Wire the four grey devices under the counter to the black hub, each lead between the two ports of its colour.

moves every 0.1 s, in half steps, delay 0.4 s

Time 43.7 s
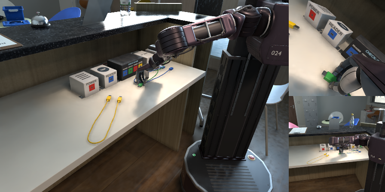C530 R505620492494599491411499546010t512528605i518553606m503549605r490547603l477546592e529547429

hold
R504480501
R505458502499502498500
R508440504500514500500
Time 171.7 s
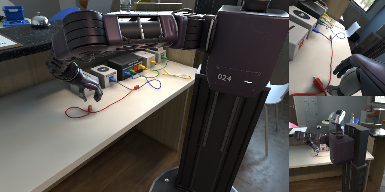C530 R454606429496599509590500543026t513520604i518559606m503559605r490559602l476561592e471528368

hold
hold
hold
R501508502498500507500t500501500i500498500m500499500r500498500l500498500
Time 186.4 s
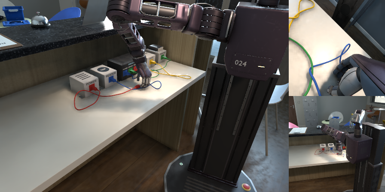C530 R504618492471592527577539449027t513520605i518559605m504559605r489559602l477561592e484524443

R490502482t500504499r500496500l500496500
R493502486t500499500r500501500l500501500
Rt500504499i500498500m500499500r500496500l500497500
Rt500498500i500499500m499500500r500502500l500502500
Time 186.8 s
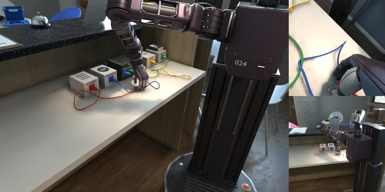C530 R501619486471592527577539449023t513522604i518558605m504557605r489557602l477558592e484523438

Rm499501500
Rt500498501
hold
hold
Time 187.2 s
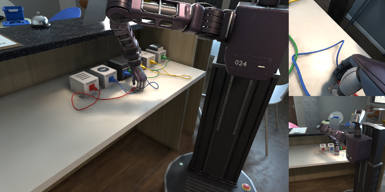C530 R499619483471592526577539449019t513524604i518556605m504555605r489555602l477556592e485522436

Rm500501501
R499490498
R498472494499500498500m500502501
R493466486497500492500m500501500
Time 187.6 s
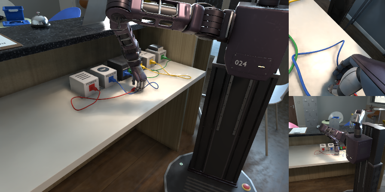C530 R499619484471592526577539449020t513523604i518556605m503556605r489557602l477558592e485522436

R488472477494500487500
R483482470492500484500m500499500
R483490470492498482500m500499500
R484494472492498484500
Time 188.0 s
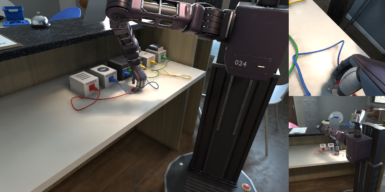C530 R498617483472592526577538449021t513523605i518556605m503557606r489557602l477558592e485521435

R487496475494500487500
R492498482495500491500
R497500491
hold
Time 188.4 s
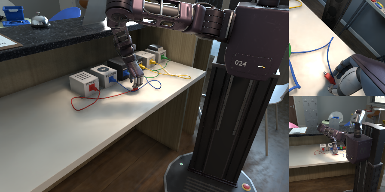C530 R495613478481596521581528448021t513523605i518556605m503556606r489557602l477558592e485520429

hold
R503504503500500494500
R505508507497502486500
R506512511497502480500
